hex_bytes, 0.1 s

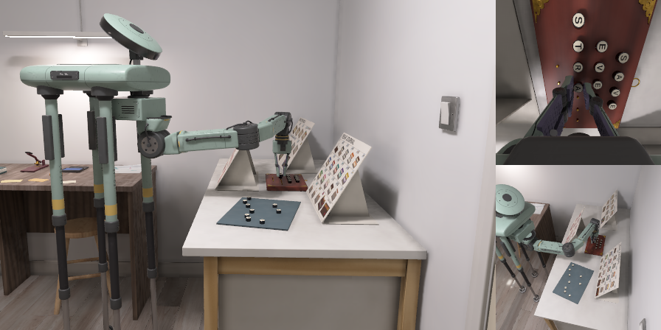R 160 403 1951, 0 100 0, 100 0 -1, 17. Base. Camera 462, 0 19 98, 100 -1 0

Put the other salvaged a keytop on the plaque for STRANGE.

7FA80382E800800800ECC800800800
